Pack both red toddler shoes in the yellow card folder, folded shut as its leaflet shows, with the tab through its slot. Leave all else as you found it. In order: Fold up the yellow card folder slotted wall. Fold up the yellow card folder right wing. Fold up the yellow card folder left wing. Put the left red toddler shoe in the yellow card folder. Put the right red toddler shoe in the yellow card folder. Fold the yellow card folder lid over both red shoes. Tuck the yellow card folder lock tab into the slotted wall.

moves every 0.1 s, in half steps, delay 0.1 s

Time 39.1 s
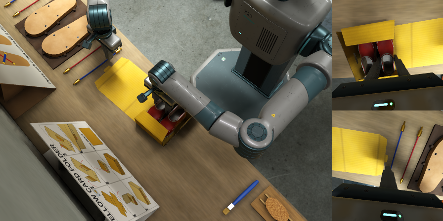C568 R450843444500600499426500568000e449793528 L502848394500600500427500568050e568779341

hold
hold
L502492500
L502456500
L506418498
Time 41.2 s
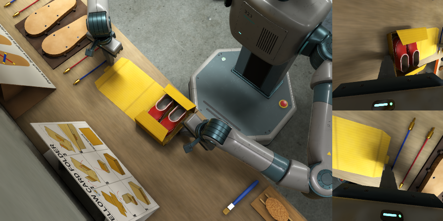C568 R450851445502600503419500559000e449796527 L520847370467589532435454560000e619799314

hold
R502498500 L502500500
hold
hold
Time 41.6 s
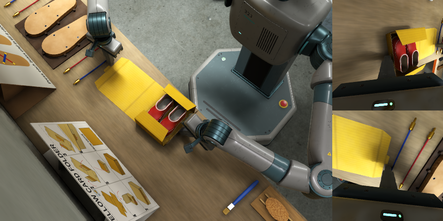C568 R450851445503600503419500558000e449796527 L520848370466588532435453560000e619799314

hold
L502500500
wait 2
R504504500 L500500504e496494500
R506512500500500502500 L498504506
R510512495 L497512508
R511506493 L497520506
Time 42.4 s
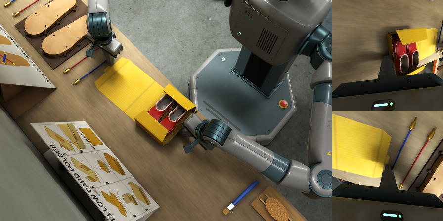C568 R451853445502600503419500558000e449797527 L519848370466589532435454560000e619799314

R515502489 L498520504
R515500487 L498514504
R513498489491500507500
R511494491477500516500
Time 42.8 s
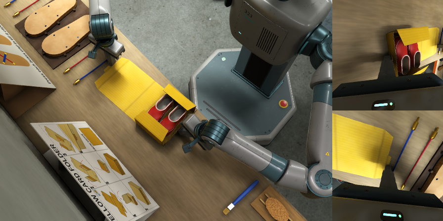C568 R452853444501600503419499558000e449797526 L519851371466589532435453560000e618800314

R507488493466500523500
R508482495460500525500
R508474495462508527500
R510460495464518525500
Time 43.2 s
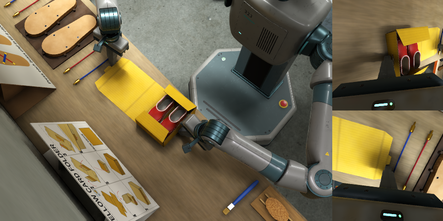C568 R452852443491599490419499559000e451797533 L519851371466589532435454560000e618800314

R513428491468520523500
R521396486469516519500
R532372475468510503500
R543364464467506485500e505464512 Le498504500
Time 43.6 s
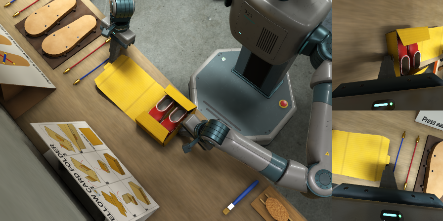C568 R454841442475593473426499567000e454794542 L519851371466589532435454560000e618800314

R558364451466502471500
R569368440463500463500
R582378427463498461500
R594390418465498459500
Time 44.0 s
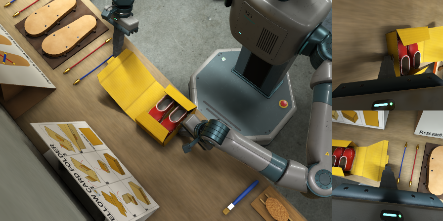C568 R462821435487589457428522566000e454789541 L519851371466589532435454560000e618800314

R601410409478494456500
R607430407494488454500 L500500502502500502500
R610454403506482453500e463484361 L502498502509500511500
R612478401512478455500e466496354 L502498500520500520500
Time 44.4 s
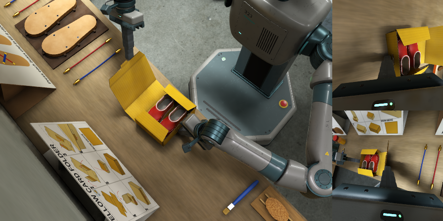C568 R475808423506585447434543561000e451787532 L518851371466588532435453560000e618801314

R607514405514476455500e475512366 L504496500526500528500
R595546416513476457500 L504494500529500532500
R553578441505480463500 L502494502529500534500
R509598467498488472500 L500494502529500534500
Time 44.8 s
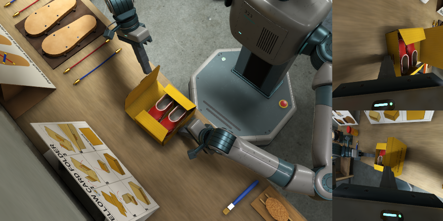C568 R492810406535583457439555557000e446790508 L519851371454578543443437553000e630810313

R475608486492494481500 L498496502529500534500
R458612497489498485540 L498494502527500530500
R454614498489498485540 L502496498520500522500
R454610500489498487540 L505498494
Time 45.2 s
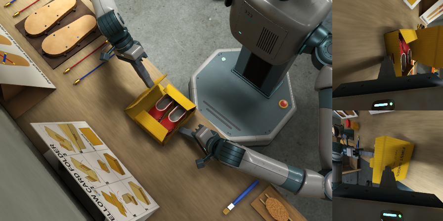C568 R490826403547577456443564552027e447802514 L518850371443562554455421542000e640819315

R466582501493500491540e508540529
R480548502496500496540 L506498498
R492518501498500500540
R498504500500500500536
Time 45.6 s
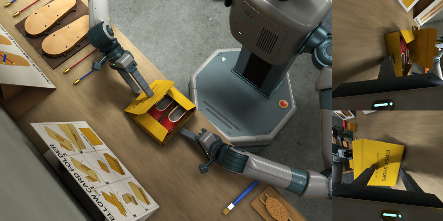C568 R484838403551572453447569549092e448807518 L519851371440558556458418539000e642821315

hold
R502498500
hold
hold
R528498476
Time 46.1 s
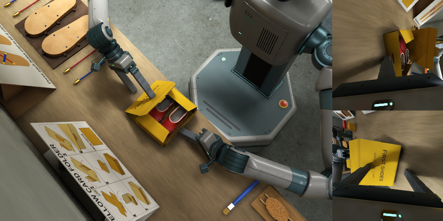C568 R484839403551572453447569549128e448807518 L519850371440557556458418539000e642821315

R550496452500500502500
R563484441505500508500
R560470445511500513500
R556462451518500519500
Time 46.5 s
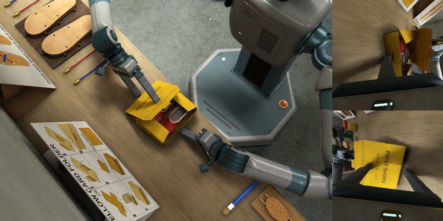C568 R489839398551573454446569549128e447808512 L519850371440558556458418539000e642821315

R552468454522500524500
R553478456524500528500
R547490460527500532500
R538500469529500532500
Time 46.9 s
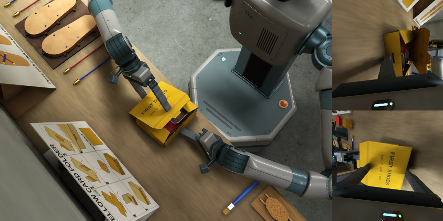C568 R497834391542583462439556556128e446801494 L519850370440558556458418539000e642821315

R526510478529500534492
R515516489531500534500e520446398
R508522495531500536500
R504522500531500534500 L495498506
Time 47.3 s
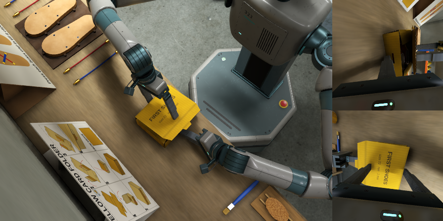C568 R502835386526594477431535563120e448793476 L519850370440558556458418539000e642821315

R502522500527500532500 L491498511
R502514500520500522500 L491500511
hold
R500504502504500506500
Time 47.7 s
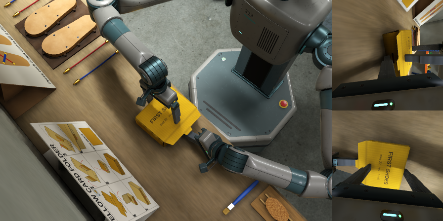C568 R502838386510599491427513567120e452786463 L518850371440557556458418539000e641821315

hold
hold
hold
R504502500 L526486480504500504500
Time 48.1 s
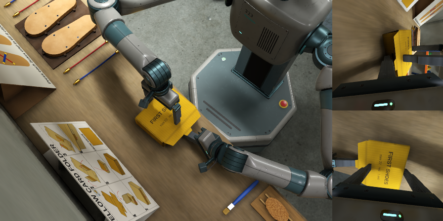C568 R502839386508599493427510567120e453785461 L518850371440557556458418539000e641821315

R506502498 L553474456509500509500
L569456440513500513500
L566446442513500517500
L539440467511500513500
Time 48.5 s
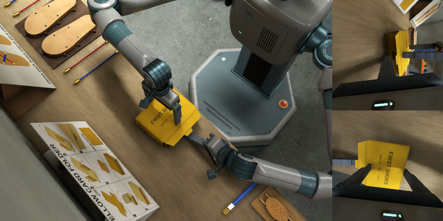C568 R503839385508599493427510567120e453785461 L525846365438552558462415535000e649821316

L511444491
L493460509
L485478515
L487496515
